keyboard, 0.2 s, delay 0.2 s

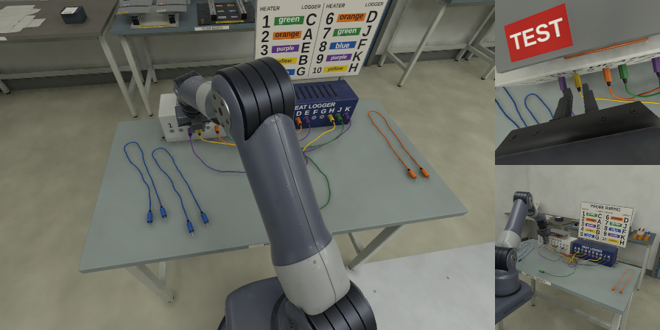R -160 559 625, -9 93 36, 97 0 24, 21. Base. Head -9 50. Camera 648, 1 77 64, 100 -1 0

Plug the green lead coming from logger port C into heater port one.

> d39 f1 s39 q14 z4
